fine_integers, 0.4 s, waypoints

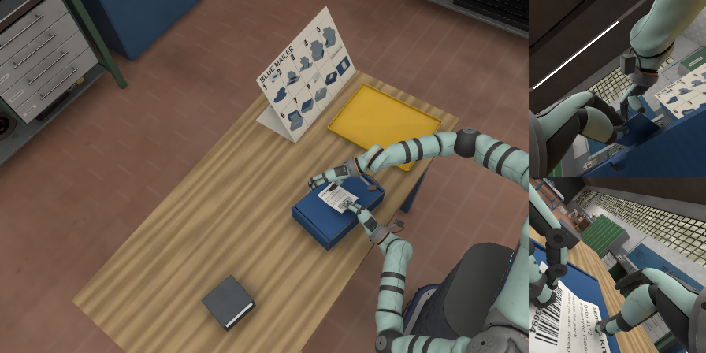R 662 -45 113, 37 33 -87, 65 57 50, 59, tips 13 4 105, 18 75 106, 3 76 105. L 560 -35 111, 90 -27 -34, -38 -10 -92, 0, tips 13 -32 104, 19 -40 105, 3 -43 104. Base. Camera 346 552 1423, 33 -36 -87, -84 -54 -10
66191,-4475,11300,11728,25922,6913,5923,1290,358,10506,1776,7509,10564,323,7573,10523,55968,-3543,11141,-14746,16111,-13105,0,1313,-3244,10373,1855,-3980,10472,322,-4305,10397,0,0,0

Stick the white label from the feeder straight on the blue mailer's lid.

66042,-4521,10259,11730,25917,6946,6039,1284,230,10405,1772,7528,10563,327,7591,10525,55927,-3552,11187,-14749,16116,-13099,46,1636,-4243,10083,1735,-3432,10249,351,-3979,10224,0,-1,0
